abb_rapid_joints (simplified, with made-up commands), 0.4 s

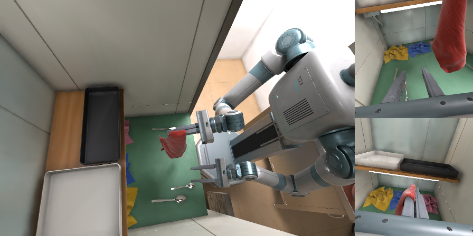R joints 24 -8 -47 125 -37 -92 31, 614 37 1168, 95 0 -31, 0 -100 -1, 2. L joints -18 11 -13 137 -8 -53 15, 501 195 956, 89 -9 -44, -10 -100 0, 47. Torso joints 848. Base. Camera 696 257 1850, -16 -38 -91, -98 13 12
T_ROB_R: MoveAbsJ [24.4,-8.5,-46.9,124.9,-37.2,-91.7,30.9], v10, fine, tool0;
T_ROB_R: g_MoveTo 1.8;
T_ROB_L: MoveAbsJ [-18.4,11.2,-12.7,136.7,-7.6,-53.4,14.7], v10, fine, tool0;
T_ROB_L: g_MoveTo 46.8;
Set_torso [847.7];
Set_base [0.0,0.0,0.0];

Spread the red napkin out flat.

T_ROB_R: MoveAbsJ [24.0,-7.8,-46.6,125.1,-36.9,-91.2,31.1], v10, fine, tool0;
T_ROB_R: g_MoveTo 0.0;
T_ROB_L: MoveAbsJ [-18.4,11.4,-12.6,136.7,-7.3,-53.8,14.7], v10, fine, tool0;
